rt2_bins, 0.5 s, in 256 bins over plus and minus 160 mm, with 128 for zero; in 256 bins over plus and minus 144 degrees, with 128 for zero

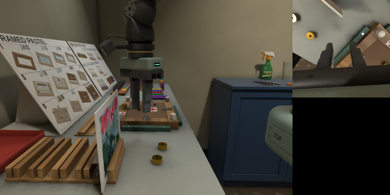R 416 -137 85, -1 0 -100, 68 -73 -1, 32. Base. Camera 392 326 219, 2 -97 -23, -100 -2 0

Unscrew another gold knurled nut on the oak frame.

0 163 47 121 128 128 74 180 128 128 128
